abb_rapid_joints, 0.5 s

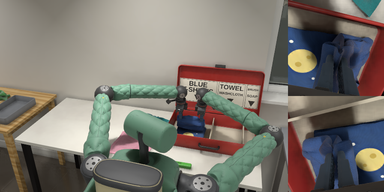R joints 95 36 -87 92 86 -90 -34, 881 -135 131, 18 0 -98, -98 0 -18, 7. L joints 108 24 -105 88 97 -78 -27, 881 9 128, 18 0 -98, 98 0 18, 10. Torso joints 458. Base. Camera -824 -317 1146, 85 29 -44, 32 -95 -3
T_ROB_R: MoveAbsJ [95.5,35.9,-87.4,92.3,85.5,-89.5,-33.8], vmax, fine, tool0;
T_ROB_R: g_MoveTo 7.4;
T_ROB_L: MoveAbsJ [107.8,23.7,-105.4,87.9,96.7,-77.6,-27.4], vmax, fine, tool0;
T_ROB_L: g_MoveTo 9.5;
Set_torso [458.2];
Set_base [0.0,0.0,0.0];

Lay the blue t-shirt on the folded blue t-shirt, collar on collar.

T_ROB_R: MoveAbsJ [93.7,37.6,-88.0,96.6,85.7,-89.2,-31.6], vmax, fine, tool0;
T_ROB_R: g_MoveTo 4.1;
T_ROB_L: MoveAbsJ [107.0,24.6,-106.6,91.9,97.0,-76.6,-24.4], vmax, fine, tool0;
T_ROB_L: g_MoveTo 5.2;
Set_torso [459.5];
